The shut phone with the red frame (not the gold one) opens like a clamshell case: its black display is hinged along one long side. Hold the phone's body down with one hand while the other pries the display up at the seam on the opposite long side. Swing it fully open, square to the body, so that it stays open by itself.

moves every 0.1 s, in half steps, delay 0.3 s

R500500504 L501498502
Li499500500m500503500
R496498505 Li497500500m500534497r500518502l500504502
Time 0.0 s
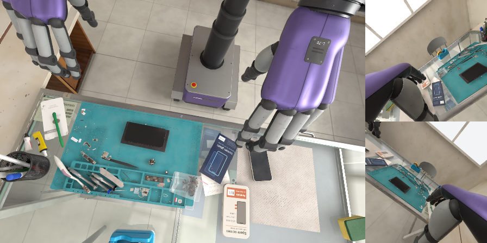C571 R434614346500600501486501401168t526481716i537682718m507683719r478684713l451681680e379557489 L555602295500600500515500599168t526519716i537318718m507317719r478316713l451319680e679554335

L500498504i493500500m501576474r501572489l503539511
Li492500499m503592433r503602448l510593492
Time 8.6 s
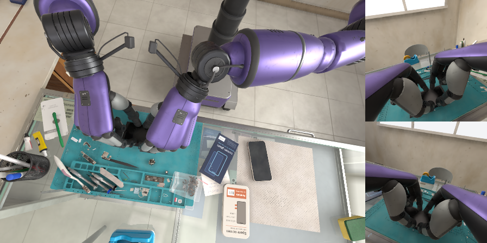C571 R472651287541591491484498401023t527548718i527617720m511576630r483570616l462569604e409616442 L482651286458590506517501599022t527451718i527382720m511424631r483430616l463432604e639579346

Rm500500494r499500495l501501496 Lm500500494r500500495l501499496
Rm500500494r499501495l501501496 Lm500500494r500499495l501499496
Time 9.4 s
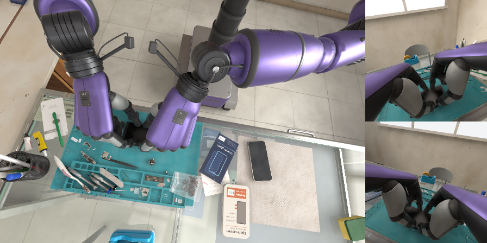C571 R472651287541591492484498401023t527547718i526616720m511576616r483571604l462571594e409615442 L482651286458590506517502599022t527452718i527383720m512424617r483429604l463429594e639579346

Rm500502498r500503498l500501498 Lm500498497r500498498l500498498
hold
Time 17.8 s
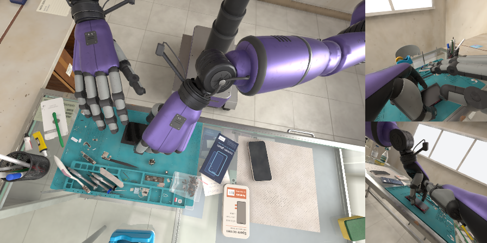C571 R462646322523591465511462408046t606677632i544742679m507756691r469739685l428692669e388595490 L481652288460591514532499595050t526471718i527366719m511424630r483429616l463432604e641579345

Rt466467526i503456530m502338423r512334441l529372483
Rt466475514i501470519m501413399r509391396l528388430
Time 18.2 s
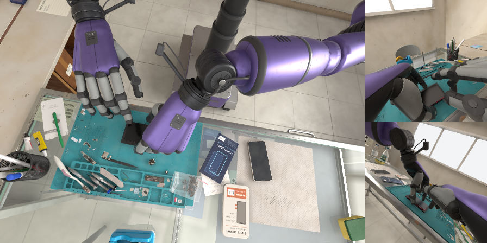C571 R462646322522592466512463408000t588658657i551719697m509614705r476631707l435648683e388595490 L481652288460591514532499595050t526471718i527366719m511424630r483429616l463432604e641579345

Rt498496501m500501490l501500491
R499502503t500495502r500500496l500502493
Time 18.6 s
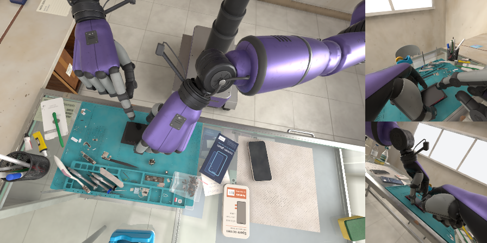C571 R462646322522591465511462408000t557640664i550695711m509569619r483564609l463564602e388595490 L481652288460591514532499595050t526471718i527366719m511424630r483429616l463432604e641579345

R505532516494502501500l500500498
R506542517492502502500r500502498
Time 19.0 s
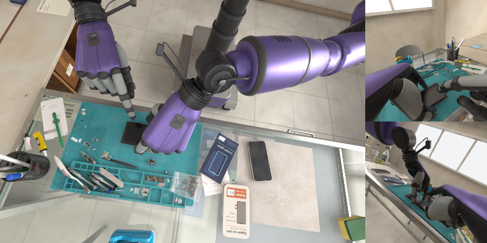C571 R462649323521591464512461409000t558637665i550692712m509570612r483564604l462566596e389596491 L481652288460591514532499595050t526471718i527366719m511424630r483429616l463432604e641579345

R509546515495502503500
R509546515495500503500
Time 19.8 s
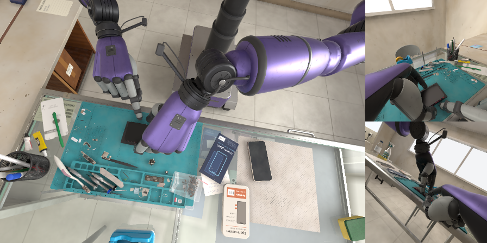C571 R466668326518588455512453413000t557637665i550692712m509570612r483566603l462566595e400615502 L481652288460591514532499595050t526471718i527366719m511424630r483429616l463432604e641579345

R498502489501500502500
R498500489
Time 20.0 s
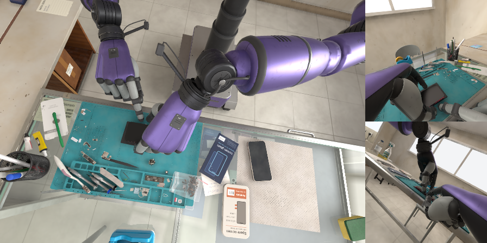C571 R467670325517587454512451413000t557637665i550692712m509570612r483566603l462566595e403619503 L481652288460591514532499595050t526471718i527366719m511424630r483429616l463432604e641579345

R499496494
R499494498i500500501
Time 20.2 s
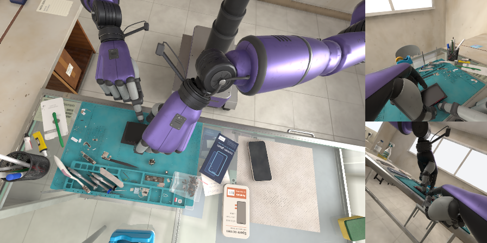C571 R467670325517587453512451414000t557637665i550693712m509570612r483566603l462566595e403619502 L481652288460591514532499595050t526471718i527366719m511424630r483429616l463432604e641579345

R501488497i500500501
R501484494
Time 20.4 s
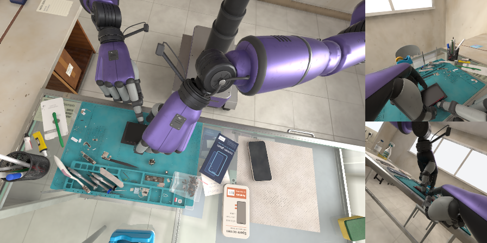C571 R466670323517587453513451414000t557637665i551692712m509570612r483566603l462566595e403619501 L481652288460591514532499595050t526471718i527365719m511424630r483429616l463432604e641579345

R500482493 L501498502
R500482493i500502499
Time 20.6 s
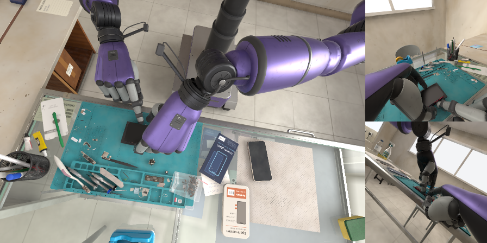C571 R466670323516587454513451414000t557637665i551692713m509570612r483566603l462566595e403619500 L481652288460591514532499595051t526471718i527365719m511424630r483429616l463432604e641579345

R500482493 L500498500
R502484492i500502499
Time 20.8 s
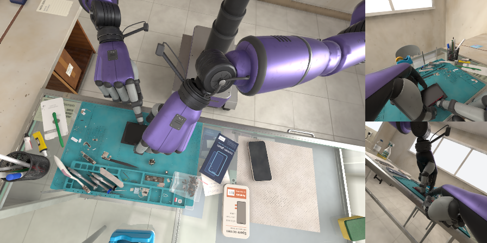C571 R466668322516587454513452413000t557637665i550690714m509570612r483566603l462566595e403619499 L481652287460591514532500595051t526471718i526364719m511424630r483429616l463432604e641579345

R502484492i500502499 L500498500i499502501
R503486493 L500498500
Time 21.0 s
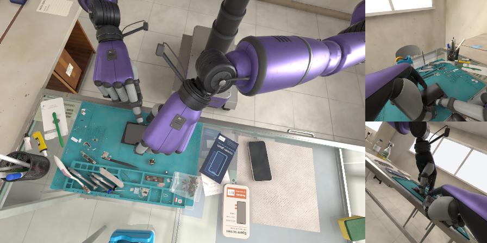C571 R466667321516587454513452413000t557637665i551691713m509570612r483566603l462566595e402618498 L481652287460591514532500595051t526471718i526364719m511424630r483429616l463432604e641579345

R502484492 L500498500
R500484493 L500500500
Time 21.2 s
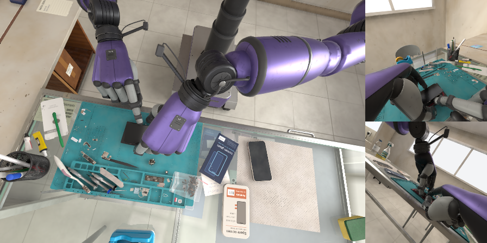C571 R467665319516587454513452413000t557637665i551692713m509570612r483566603l462566595e402618496 L481652287460591514532499595051t526471718i526365719m511424630r483429616l463432604e640579345

R500484493 Li500500499
R500486493i500499500
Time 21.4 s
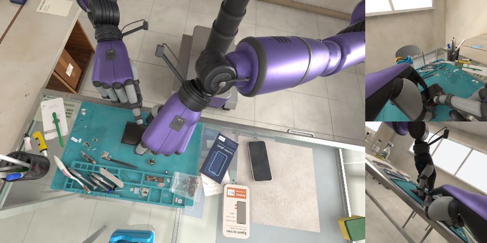C571 R467664319516587454513452413000t557637665i551693712m509570612r483566603l462566595e401618495 L481652287460591514532499595050t526471718i526366720m511424630r483429616l463432604e640579345

R500490496
hold
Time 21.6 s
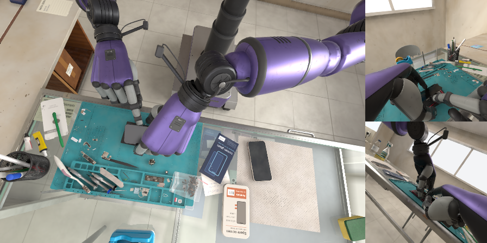C571 R467662317516588454513452413000t557637665i551693712m509570612r483566603l462566595e401618494 L481652286460591514532499595050t526471718i526366720m511424630r483429616l463432604e640579345

hold
Li500499500
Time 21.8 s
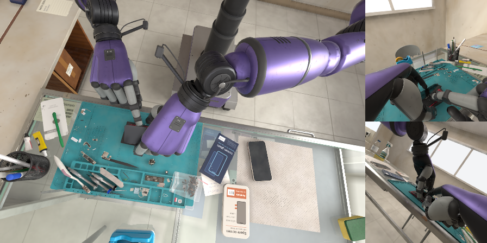C571 R467661316516587454513452413000t557637665i551692712m509570612r483566603l462566595e401617492 L481652286460591514532499595050t526471718i526366719m511424630r483429616l463432604e640579345

hold
hold
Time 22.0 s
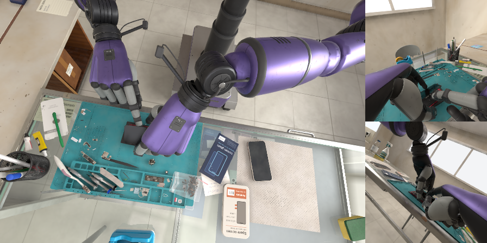C571 R467661316516587454513452413000t557637665i551692712m509570612r483566603l462566595e401617492 L481652286460591514532499595050t526471718i526366719m511424630r483429616l463432604e640579345

R502498503
hold
R502498503
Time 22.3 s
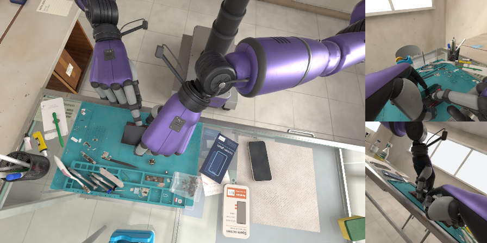C571 R467661316516587454513452413000t557637665i551692712m509570612r483566603l462566595e401617492 L481652286460591514532499595050t526471718i526365719m511424630r483429616l463432604e640579345

hold
hold
L510494501498498501500
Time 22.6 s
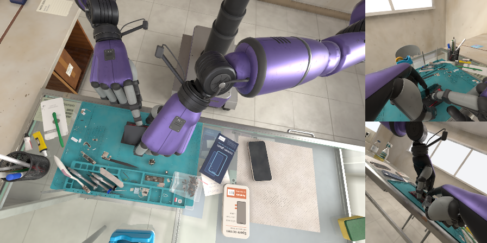C571 R467661316516587454513452413000t557637665i551692712m509570612r483566603l462566595e401617492 L481652286460591514532499595050t526471718i526365719m511424630r483429616l463432604e640579345

L519488500496494500500
L529484498494492501500
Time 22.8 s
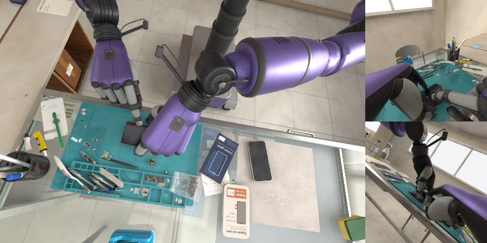C571 R467661316516587454513452413000t557637665i551692712m509570612r483566603l462566595e401618492 L481652286460591514532499595050t526471718i526365719m511424630r483429616l463432604e640579345

L532484499494490501500
L535490495496490500500e517504497
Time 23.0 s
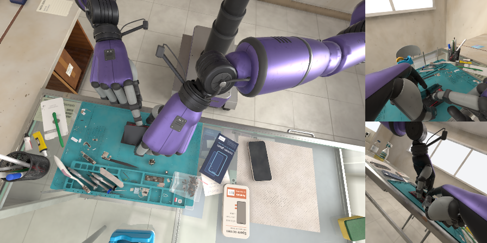C571 R467661316516587454513452413000t557637665i551692712m509570612r483566603l462566595e401618492 L482651286460591512530501595050t526471718i526365719m511424630r483429616l463432604e641579345

L533492492496490500500e510502496
L531492486494490499500
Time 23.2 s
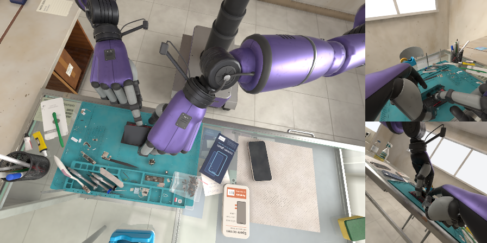C571 R467661316516587454513452413000t557637665i551692712m509570612r483566603l462566595e401617492 L485649285458591508527504596051t526471718i526365719m511424630r483429616l463432604e644579344

L531496486496490498500
L527502486494490499500
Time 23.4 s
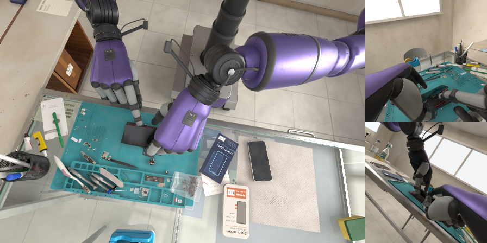C571 R467661316516587454513452413000t557637665i551692712m509570612r483566603l462566595e401617492 L489648284457590503522507597051t526471718i526365719m511424630r483429616l463432604e648580343

L523510488496490500500
R500496500 L513514494497492499500
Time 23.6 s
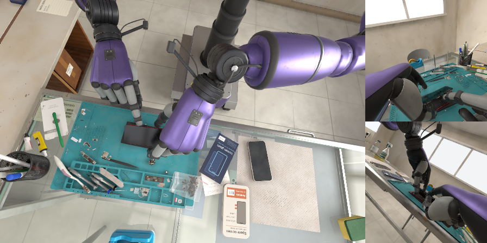C571 R467661316516587454513452413000t557637665i551692712m509570612r483566603l462566595e401617492 L492647282457590499518510598051t526471718i526365719m511424630r483429616l463432604e650580342

R500492496 L507514496497494499500
R501490490500498500500i500501500 L501508502497496499500
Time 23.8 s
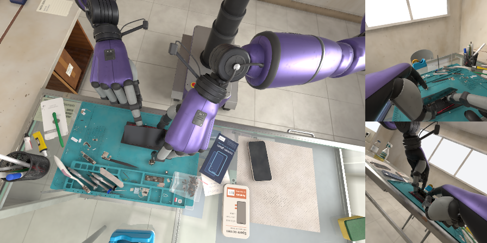C571 R467661316516587454513452413000t557637665i551692712m509570612r483566603l462566595e401617492 L495647279456590495514512598051t526471718i526365719m511424630r483429616l463432604e652580342

R502488487 L502504503
R501486486500498500500
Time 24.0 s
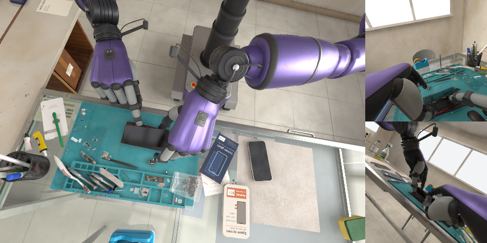C571 R467661316516587454513452413000t557637665i551692712m509570612r483566603l462566595e401618492 L496649278456590493511513599050t526471718i526365719m511424630r483429616l463432604e653582343

R501486486500498500500
R501486486497496499500
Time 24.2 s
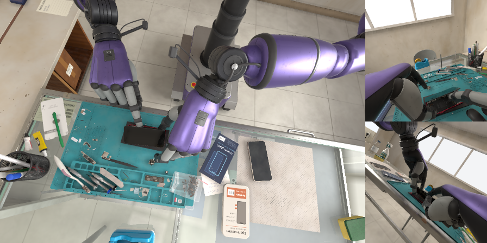C571 R467660314516587454514452413000t557637665i551692712m509570612r483566603l462566595e400617491 L496649278456589492510513599050t527471718i526365719m511424630r483429616l463432604e653583343

R501490486
R502490485499498498500
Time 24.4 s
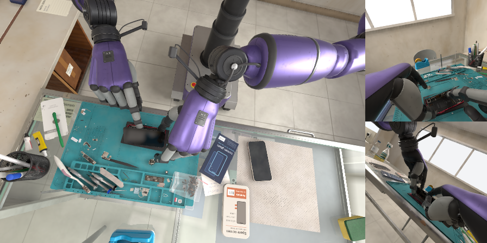C571 R467659313517588455514453413000t557637665i551692712m509570612r483566603l462566595e400616488 L496649278456590492510513599050t527471718i526365719m511424630r483429616l463432604e653583343

R504490483499498498500
R501488483 Lt498501500
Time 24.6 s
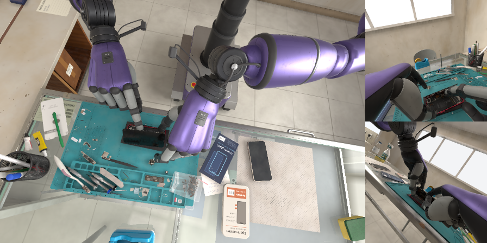C571 R468657311517588455516452414000t557637665i551692712m509570612r483566603l462566595e399615486 L496649278456590492510513599050t527471718i526365719m511424630r483429616l463432604e653583343

R502490485497498499500
R503492486
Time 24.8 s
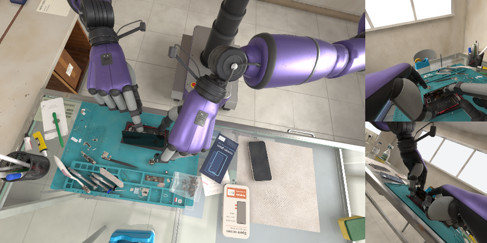C571 R468657309518588455516452414000t557637665i551692712m509570612r483566603l462566595e399614484 L496649278456590492510513599050t527471718i526365719m511424630r483429616l463432604e653583343

R501492486500498500500
R500494488500498500500 Lt498501500
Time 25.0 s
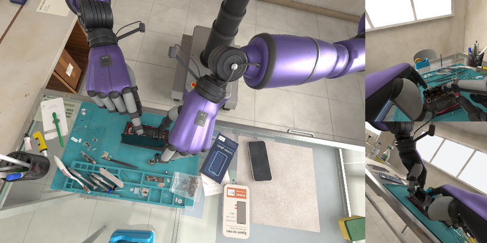C571 R468656307518588455517452414000t557637665i551692712m509570612r483566603l462566595e398614481 L496649278456590492510513599050t527471718i526365719m511424630r483429616l463432604e652583343

R498494492
hold
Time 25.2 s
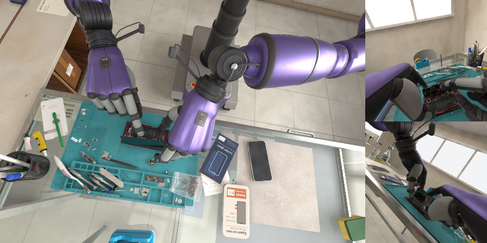C571 R469655305518587455518452414000t557637665i551692712m509570612r483566603l462566595e398614479 L496649278456590492510513599050t527471718i526365719m511424630r483429616l463432604e652583343

R501496502 Lt497501500
hold
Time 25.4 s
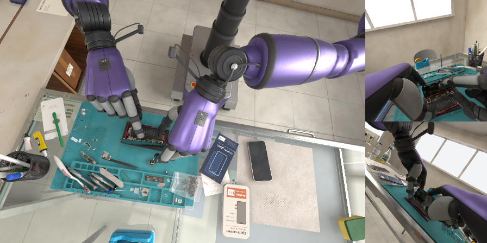C571 R469655303519588456519453414000t557637665i551692712m509570612r483566603l462566595e398612477 L496649278456590492510513599050t527471718i526365719m511424630r483429616l463432604e652583343

hold
R497498514
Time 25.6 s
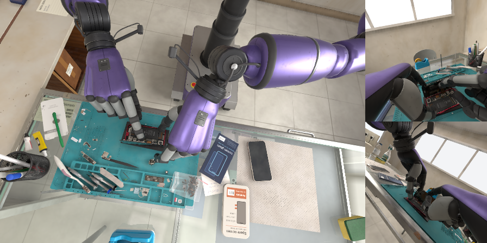C571 R468654303519588456519453414000t557637665i551692712m509570612r483566603l462566595e398612477 L496649278456590492510513599050t527471718i526365719m511424630r483429616l463432604e652583343

R493500528 L500502504t497506500i500496500
R489500540 L502494508t497512500i500492500
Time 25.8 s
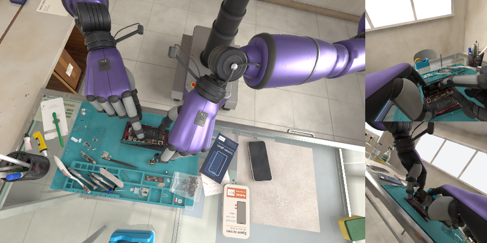C571 R469654303519588455518452414000t557637665i551692712m509570612r483566603l462566595e398613477 L496649278456590492510513599050t527471718i526365719m511424630r483429616l463432604e652583343

R486502546 L505484511t497513500e494492499
R479500546 L512474512t498511500
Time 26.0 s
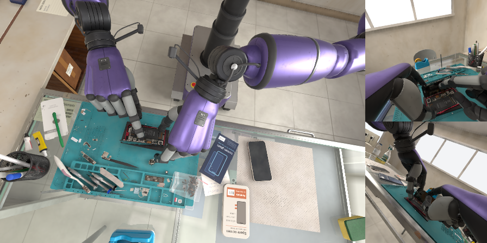C571 R468654304519587455518452414000t557637665i551692712m509570612r483566603l462566595e398612478 L496649278456590493510513599050t527471718i526365719m511424630r483429616l463432604e652583343

R471500541502498499500 L519466512t500505500
R466502537 L530470507t502498500
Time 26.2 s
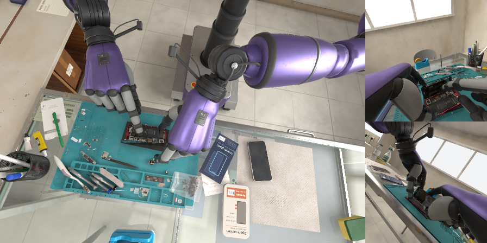C571 R467654309519587455518451414000t557637665i551692712m509570612r483566603l462566595e396611482 L496648279457590492510513599060t525478718i526359719m511424630r483429616l463432604e653583343

R462500533 L535476504t502495500
R460500534 L538480505t502495500
